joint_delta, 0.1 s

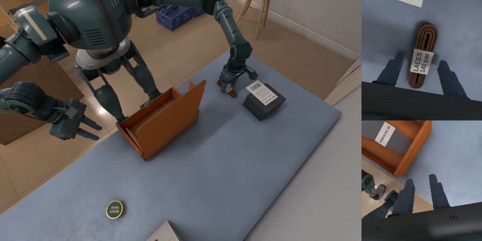R joints 76 73 -60 118 94 -81 -1, 439 -269 939, 31 30 -90, 71 -70 1, 26. L joints 84 45 -89 75 87 -87 26, 548 306 805, -1 1 -100, -6 -100 -1, 58. Torso joints 281. Base. Camera 815 -220 1476, -37 31 -88, 66 75 -1

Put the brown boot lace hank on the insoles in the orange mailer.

R500500500500500500500500 L487498499497494513499500 B500500500
